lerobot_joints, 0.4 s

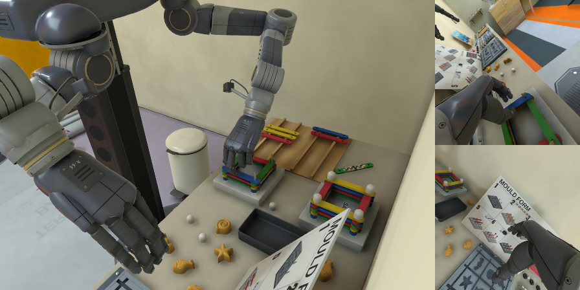R joints 99 74 -53 103 82 -91 -3, 371 -473 1053, 0 0 -100, 100 0 0, 96, tips 15 -12 123, 21 106 124, 4 106 125, -13 107 122, -28 104 102. L joints 19 79 -98 93 99 -51 -36, 372 -75 869, 0 0 -100, 22 98 0, 19, tips 15 -30 125, 23 -64 125, 7 -64 126, -10 -40 65, -22 -39 59. Torso joints 546. Base. Camera 629 -660 1397, -38 72 -58, 90 43 -7
{"right_j1.pos": 98.6, "right_j2.pos": 74.0, "right_j3.pos": -53.5, "right_j4.pos": 103.3, "right_j5.pos": 82.4, "right_j6.pos": -91.4, "right_j7.pos": -3.2, "right_grip.pos": 100, "right_thumb_x.pos": 14.9, "right_thumb_y.pos": -12.0, "right_thumb_z.pos": 123.1, "right_index_x.pos": 21.1, "right_index_y.pos": 105.6, "right_index_z.pos": 124.2, "right_middle_x.pos": 3.9, "right_middle_y.pos": 106.3, "right_middle_z.pos": 125.3, "right_ring_x.pos": -12.5, "right_ring_y.pos": 106.7, "right_ring_z.pos": 121.6, "right_little_x.pos": -28.1, "right_little_y.pos": 104.3, "right_little_z.pos": 102.2, "left_j1.pos": 19.4, "left_j2.pos": 79.0, "left_j3.pos": -98.3, "left_j4.pos": 93.0, "left_j5.pos": 99.4, "left_j6.pos": -50.6, "left_j7.pos": -36.4, "left_grip.pos": 20, "left_thumb_x.pos": 15.0, "left_thumb_y.pos": -30.0, "left_thumb_z.pos": 124.6, "left_index_x.pos": 23.2, "left_index_y.pos": -64.0, "left_index_z.pos": 125.5, "left_middle_x.pos": 6.5, "left_middle_y.pos": -63.8, "left_middle_z.pos": 125.9, "left_ring_x.pos": -9.8, "left_ring_y.pos": -40.2, "left_ring_z.pos": 65.3, "left_little_x.pos": -21.5, "left_little_y.pos": -39.4, "left_little_z.pos": 58.9, "t1.pos": 546.2, "forward.pos": 0.0, "left.pos": 0.0, "turn_left.pos": 0.0}

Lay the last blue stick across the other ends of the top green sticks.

{"right_j1.pos": 98.5, "right_j2.pos": 74.0, "right_j3.pos": -53.5, "right_j4.pos": 103.3, "right_j5.pos": 82.4, "right_j6.pos": -91.4, "right_j7.pos": -3.1, "right_grip.pos": 100, "right_thumb_x.pos": 14.9, "right_thumb_y.pos": -12.0, "right_thumb_z.pos": 123.1, "right_index_x.pos": 21.1, "right_index_y.pos": 105.6, "right_index_z.pos": 124.3, "right_middle_x.pos": 3.9, "right_middle_y.pos": 106.3, "right_middle_z.pos": 125.3, "right_ring_x.pos": -12.6, "right_ring_y.pos": 106.7, "right_ring_z.pos": 121.6, "right_little_x.pos": -28.2, "right_little_y.pos": 104.3, "right_little_z.pos": 102.2, "left_j1.pos": 29.1, "left_j2.pos": 81.9, "left_j3.pos": -93.1, "left_j4.pos": 93.7, "left_j5.pos": 107.1, "left_j6.pos": -59.3, "left_j7.pos": -45.4, "left_grip.pos": 20, "left_thumb_x.pos": 15.1, "left_thumb_y.pos": -30.0, "left_thumb_z.pos": 124.6, "left_index_x.pos": 23.2, "left_index_y.pos": -63.9, "left_index_z.pos": 125.5, "left_middle_x.pos": 6.5, "left_middle_y.pos": -63.8, "left_middle_z.pos": 124.9, "left_ring_x.pos": -9.8, "left_ring_y.pos": -40.2, "left_ring_z.pos": 65.4, "left_little_x.pos": -20.6, "left_little_y.pos": -39.4, "left_little_z.pos": 58.6, "t1.pos": 546.0, "forward.pos": 0.0, "left.pos": 0.0, "turn_left.pos": 0.0}
